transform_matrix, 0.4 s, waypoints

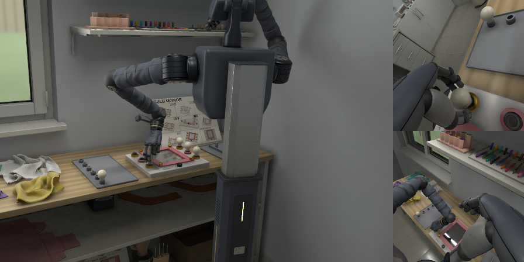R 289 -29 1458, -33 38 -87, 76 65 0, 96, tips 15 -12 123, 21 106 124, 4 106 125, -13 107 122, -28 104 102. L 334 268 834, 0 0 -100, 90 -44 0, 42, tips 15 -18 124, 24 -75 125, 6 -75 125, -10 -40 64, -22 -39 57. Base. Camera -1414 618 1503, 91 -30 -28, -30 -95 5
right matrix: -0.565 0.758 -0.326 0.289 0.657 0.652 0.377 -0.029 0.498 -0.001 -0.867 1.458; gripper: 0.096; thumb: 0.015 -0.012 0.123; index: 0.021 0.106 0.124; middle: 0.004 0.106 0.125; ring: -0.013 0.107 0.122; little: -0.028 0.104 0.102
left matrix: 0.444 0.896 -0.002 0.334 0.896 -0.444 0.003 0.268 0.001 -0.003 -1.000 0.834; gripper: 0.042; thumb: 0.015 -0.018 0.124; index: 0.024 -0.075 0.125; middle: 0.006 -0.075 0.125; ring: -0.010 -0.040 0.064; little: -0.022 -0.039 0.057
base: 0.000 0.000 0.000

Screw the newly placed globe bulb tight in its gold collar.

right matrix: -0.566 0.758 -0.325 0.288 0.657 0.653 0.377 -0.028 0.498 -0.001 -0.867 1.459
left matrix: 0.070 0.998 -0.001 0.334 0.998 -0.070 -0.005 0.269 -0.005 -0.001 -1.000 0.833; gripper: 0.029; thumb: 0.015 -0.025 0.124; index: 0.024 -0.069 0.125; middle: 0.007 -0.067 0.125; ring: -0.010 -0.041 0.067; little: -0.021 -0.039 0.060
